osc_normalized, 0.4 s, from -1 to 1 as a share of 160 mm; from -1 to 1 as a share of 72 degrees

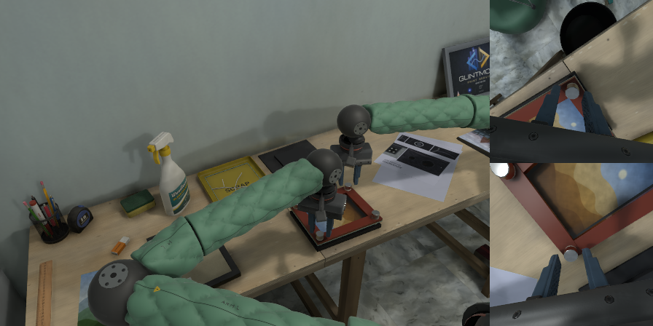R 685 -43 70, 0 0 -100, 43 90 0, 33. L 559 139 70, 0 0 -100, 76 65 0, 33. Camera -35 563 844, 75 -29 -60, -42 -90 -9

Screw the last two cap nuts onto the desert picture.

[-0.005, -0.156, 0.302, 0.000, 0.000, -0.004, -0.12, 0.009, 0.158, 0.303, -0.001, 0.001, 0.072, -0.16]
